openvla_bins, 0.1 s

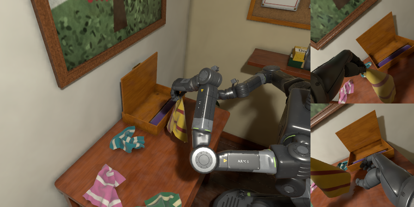R 268 3 1272, -71 69 -12, -60 -50 63, 38, tips 15 20 124, 21 73 125, 4 73 125, -12 74 122, -27 75 109. L 112 -33 1059, -12 64 76, 79 52 -32, 0, tips 15 -45 125, 20 -57 127, 3 -47 126, -12 -47 122, -28 -49 109. Camera 982, 0 -78 -62

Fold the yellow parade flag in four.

128 128 128 128 128 128 101 128 128 128 128 128 128 128 128 128 128 128 128 128 128 128 128 128 128 128 128 128 0 128 128 128 128 128 128 128 128 128 128 128 128 128 128 128
